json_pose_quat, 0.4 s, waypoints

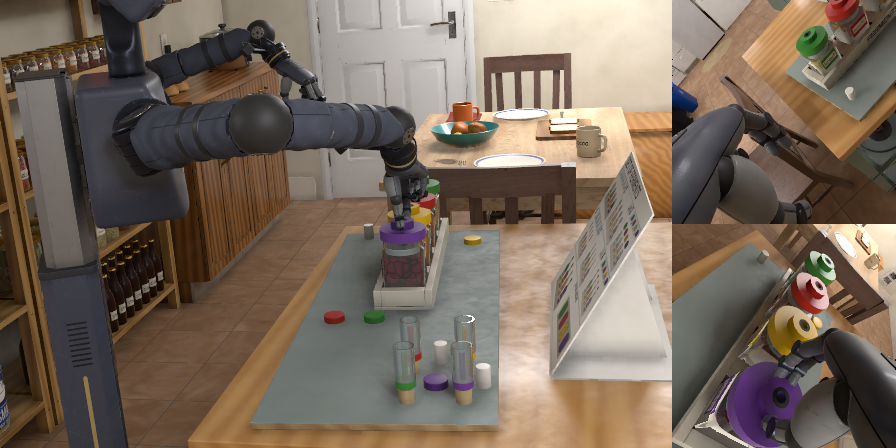R 509 -240 173, 3 0 -100, 38 93 1, 35, tips 14 21 124, 24 71 125, 6 72 125, -10 43 56, -22 42 51. L 461 411 285, 1 0 -100, -76 64 -1, 56, tips 16 -11 124, 23 -82 126, 6 -82 125, -10 -40 66, -21 -39 59. Base. Camera 28 -1897 669, 20 94 -28, 97 -23 -8
{"right": {"position": [0.509, -0.240, 0.173], "rotation": [0.015, 0.193, 0.981, 0.001], "gripper": 0.035, "thumb": [0.014, 0.021, 0.124], "index": [0.024, 0.071, 0.125], "middle": [0.006, 0.072, 0.125], "ring": [-0.010, 0.043, 0.056], "little": [-0.022, 0.042, 0.051]}, "left": {"position": [0.461, 0.411, 0.285], "rotation": [0.004, -0.422, 0.907, -0.002], "gripper": 0.056, "thumb": [0.016, -0.011, 0.124], "index": [0.023, -0.082, 0.126], "middle": [0.006, -0.082, 0.125], "ring": [-0.010, -0.040, 0.066], "little": [-0.021, -0.039, 0.059]}, "base": [0.000, 0.000, 0.000]}

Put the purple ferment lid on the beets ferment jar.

{"right": {"position": [0.509, -0.239, 0.172], "rotation": [0.016, 0.445, 0.895, 0.001], "gripper": 0.020, "thumb": [0.018, 0.055, 0.112], "index": [0.022, 0.054, 0.121], "middle": [0.006, 0.054, 0.119], "ring": [-0.011, 0.043, 0.056], "little": [-0.021, 0.041, 0.052]}, "left": {"index": [0.023, -0.082, 0.125]}}
